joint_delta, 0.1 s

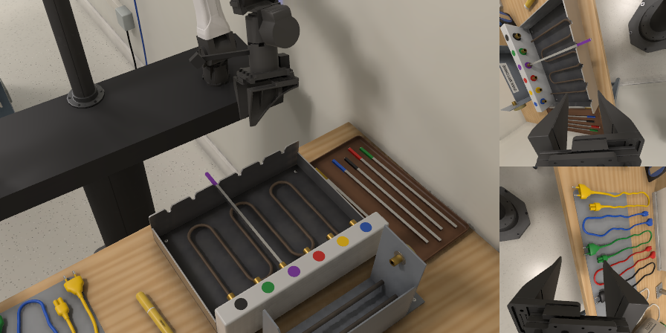R joints -38 -1 139 29 59 66, 334 -358 61, 47 29 -83, 88 -24 41, 75. L joints -1 -20 127 49 81 83, 333 232 154, 41 -16 -90, -90 11 -43, 53. Camera 1045 -166 926, -58 33 -75, 51 86 -2

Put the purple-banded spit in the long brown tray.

L583585452455527415492
